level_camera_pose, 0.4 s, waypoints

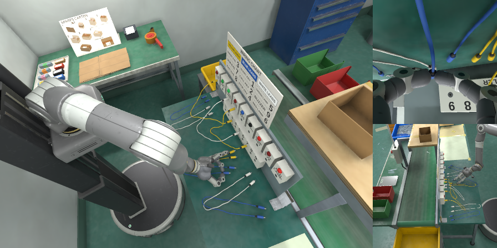R 68 983 329, 75 66 4, 4 -11 99, 4, tips 0 -18 159, 30 101 174, 0 10 161, -30 101 174. Base. Camera 1781, -11 83 54, 99 13 0
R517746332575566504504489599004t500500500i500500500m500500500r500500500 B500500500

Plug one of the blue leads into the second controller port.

R515742334575566505502490599000t500511494i500498501m500484491r500493502
